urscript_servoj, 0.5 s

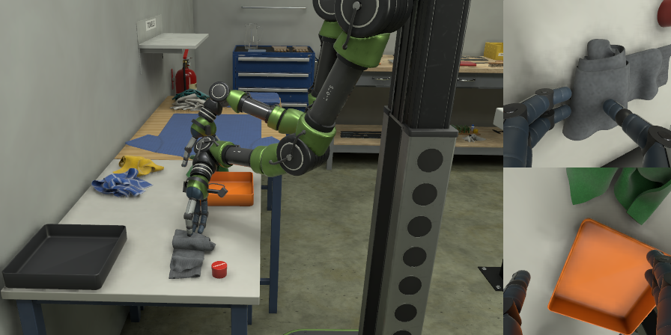R joints 22 0 107 31 -81 130, 490 -328 113, 0 1 -100, -86 -50 0, 126, tips 0 -75 145, 12 74 147, -12 74 146. L joints -41 18 65 -56 -109 -70, 484 45 41, 9 36 -93, 23 90 37, 36, tips 0 27 145, 12 -26 146, -12 -26 147. Torso joints 708. Base. Camera 319 1194 686, 0 -93 -37, -100 -1 1
servoj([0.3910, -0.0044, 1.8658, 0.5475, -1.4143, 2.2648]) # right
rq_move(0) # right
set_thumb([0.000, -0.075, 0.145]) # right
set_index([0.012, 0.074, 0.147]) # right
set_middle([-0.012, 0.074, 0.146]) # right
servoj([-0.7168, 0.3108, 1.1310, -0.9859, -1.9106, -1.2148]) # left
rq_move(183) # left
set_thumb([0.000, 0.027, 0.145]) # left
set_index([0.012, -0.026, 0.146]) # left
set_middle([-0.012, -0.026, 0.147]) # left
set_torso([0.708])
set_base([0.000, 0.000, 0.0000])

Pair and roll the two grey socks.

servoj([-0.7172, 0.3269, 1.0580, -0.9679, -1.8773, -1.1642]) # left
rq_move(182) # left
set_middle([-0.012, -0.025, 0.147]) # left
set_base([0.000, 0.000, 0.0001])
